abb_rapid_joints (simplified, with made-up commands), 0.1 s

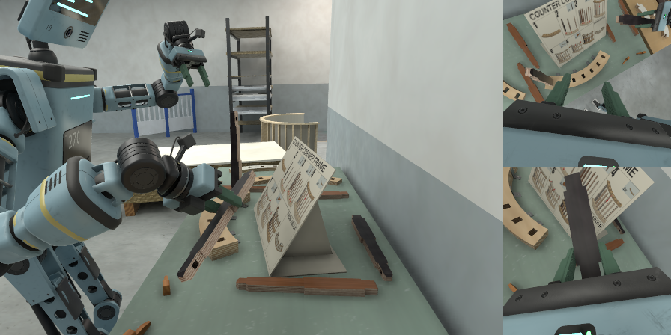R joints 20 52 14 102 -100 69 -65, 501 -449 214, 70 43 -58, 71 -51 48, 39. L joints 99 22 -46 99 -95 98 19, 468 41 453, 29 -52 -81, -82 -57 7, 56. Torso joints 505. Base. Camera 448 -1075 471, 16 95 -27, 98 -17 -2
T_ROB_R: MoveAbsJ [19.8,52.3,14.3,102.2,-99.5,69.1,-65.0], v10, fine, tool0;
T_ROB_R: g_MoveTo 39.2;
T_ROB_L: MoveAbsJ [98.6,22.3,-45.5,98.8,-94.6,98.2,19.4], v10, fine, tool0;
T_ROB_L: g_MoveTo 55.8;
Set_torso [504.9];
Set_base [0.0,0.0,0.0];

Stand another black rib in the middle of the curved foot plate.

T_ROB_R: MoveAbsJ [18.0,52.1,13.5,110.6,-101.9,68.3,-71.6], v400, fine, tool0;
T_ROB_R: g_MoveTo 29.7;
T_ROB_L: MoveAbsJ [99.9,19.7,-45.8,95.7,-93.9,98.0,17.4], v150, fine, tool0;
Set_torso [503.9];
Set_base [0.1,0.0,0.0];
